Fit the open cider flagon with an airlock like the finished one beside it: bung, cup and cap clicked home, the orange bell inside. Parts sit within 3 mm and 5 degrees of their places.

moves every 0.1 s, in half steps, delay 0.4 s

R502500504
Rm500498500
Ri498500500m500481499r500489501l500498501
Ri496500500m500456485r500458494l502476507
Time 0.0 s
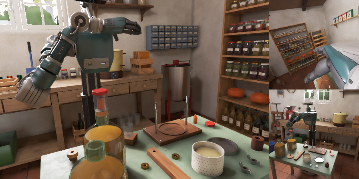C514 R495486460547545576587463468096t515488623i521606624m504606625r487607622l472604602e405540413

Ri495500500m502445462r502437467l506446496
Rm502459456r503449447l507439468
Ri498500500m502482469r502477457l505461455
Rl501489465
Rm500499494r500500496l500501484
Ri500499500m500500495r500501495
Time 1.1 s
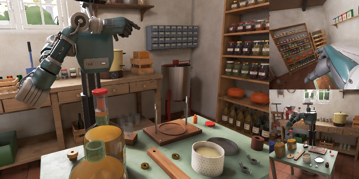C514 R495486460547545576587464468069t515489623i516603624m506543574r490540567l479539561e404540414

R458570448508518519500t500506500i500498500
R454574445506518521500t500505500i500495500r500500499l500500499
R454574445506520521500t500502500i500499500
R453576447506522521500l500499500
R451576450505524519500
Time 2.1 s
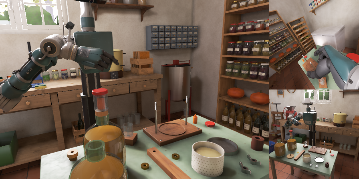C514 R473521433555552565578496437043t515507624i515586625m506543574r490540566l479539560e362547432

R444578465499528517500
R442578466497530516500
R443580469496530517500
R440580475493532518500
R441580481493532518500
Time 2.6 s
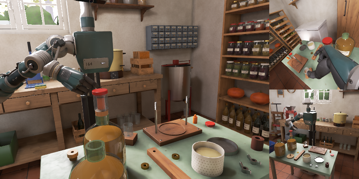C514 R458542420561561551560508420043t515507624i515587625m506543574r490540566l479539560e344543447

R442580486492532517500e468488564
R441580491492534517500e481508572
R443580497490534515500e490522582
R443580503489532517500e503536592
R447578508487530516500e515546602
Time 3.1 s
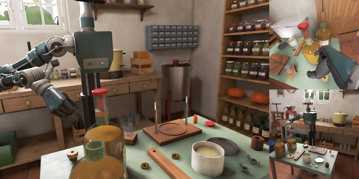C514 R441564412562572530533510406043t515507624i515587625m506543574r490540566l479539560e332536463

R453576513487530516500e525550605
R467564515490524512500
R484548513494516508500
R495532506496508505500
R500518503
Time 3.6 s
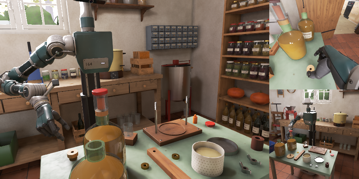C514 R426586412557582505503503400043t515507624i515587625m506543574r490540566l479539560e333545487

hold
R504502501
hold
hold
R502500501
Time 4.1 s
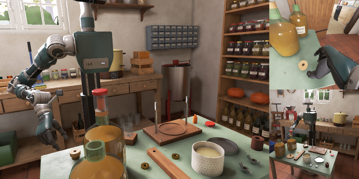C514 R423594413554584498496500400043t515507624i515587625m506543574r490540566l479539560e338551496

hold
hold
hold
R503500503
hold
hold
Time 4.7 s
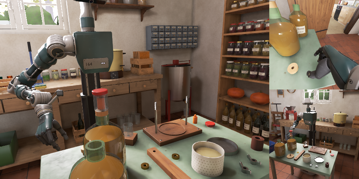C514 R423594414554584498496500400043t515507624i515587625m506543574r490540566l479539560e338551496

R504500501
R513504506498500499500
R527508511
R542510518500500497500
R552510524
R550504527500500500500
R540496527
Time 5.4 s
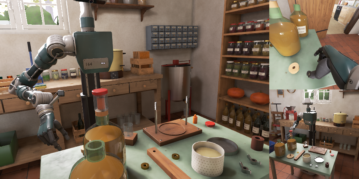C514 R427595415554584498496500400043t515507624i515587625m506543574r490540566l479539560e340554498

R525496517500500503500
R514500509
hold
hold
hold
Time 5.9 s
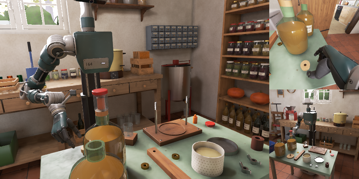C514 R437596421554584498496500400043t515507624i515587625m506543574r490540566l479539560e350562502

R512510502t499505500i500495500
R522520502
R527528501
R527532501t501505500i501495500r500500499
R521534499t501500500i500499500
R516530500t501503500i501495500
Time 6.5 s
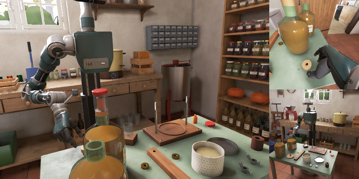C514 R439598421554584498496500400040t515509624i515584625m506543574r490540566l479539560e353564503

R509520502t500510499i501489499m500500497r500500498l500501498
R504510501t500504500i500495500m500500501r500500501l500501500
R502506501t499504500i499496500m500500501r500500501
Rt500503500i500497500r500500501
Rt500511498i501489498m500500497r500500497l501500498
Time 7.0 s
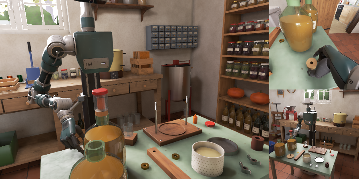C514 R444606421554584498496500400032t516514624i515578625m506543574r490540566l479539560e358567504

Rt501518496i502482496
Rt501518496m500500497r500500497l501500497
Rt501520496i502480495m500500497r500500497l501500498
Rt502519496m500500497r500500497l501500498
Rm500500497r500500497l500500498
